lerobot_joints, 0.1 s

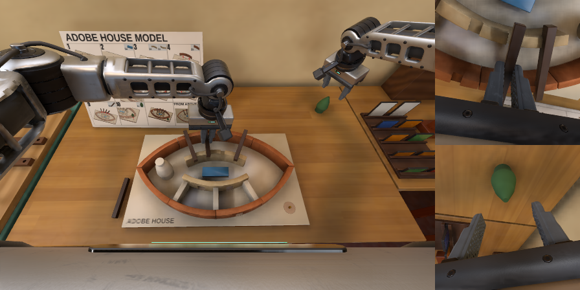R joints 86 40 -108 56 -102 67 -98, 596 -409 105, 18 -30 -94, 86 51 0, 62. L joints 77 14 -97 92 -104 89 -93, 403 33 82, -2 14 -99, -14 98 15, 11. Torso joints 458. Base. Head 0 58. Camera 109 0 517, 53 0 -85, 0 -100 0
{"right_j1.pos": 86.1, "right_j2.pos": 40.1, "right_j3.pos": -108.0, "right_j4.pos": 56.2, "right_j5.pos": -102.0, "right_j6.pos": 67.0, "right_j7.pos": -97.9, "right_grip.pos": 57, "left_j1.pos": 76.5, "left_j2.pos": 14.4, "left_j3.pos": -96.8, "left_j4.pos": 91.5, "left_j5.pos": -103.9, "left_j6.pos": 88.7, "left_j7.pos": -93.0, "left_grip.pos": 10, "t1.pos": 458.1, "forward.pos": 0.0, "left.pos": 0.0, "turn_left.pos": 0.0, "pan.pos": 0.0, "tilt.pos": 58.0}

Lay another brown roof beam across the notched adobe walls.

{"right_j1.pos": 86.2, "right_j2.pos": 40.1, "right_j3.pos": -108.0, "right_j4.pos": 56.3, "right_j5.pos": -102.1, "right_j6.pos": 67.0, "right_j7.pos": -97.9, "right_grip.pos": 57, "left_j1.pos": 77.1, "left_j2.pos": 9.8, "left_j3.pos": -98.9, "left_j4.pos": 86.8, "left_j5.pos": -103.2, "left_j6.pos": 93.0, "left_j7.pos": -93.0, "left_grip.pos": 0, "t1.pos": 458.1, "forward.pos": -0.1, "left.pos": 0.0, "turn_left.pos": 0.0, "pan.pos": 0.0, "tilt.pos": 57.9}
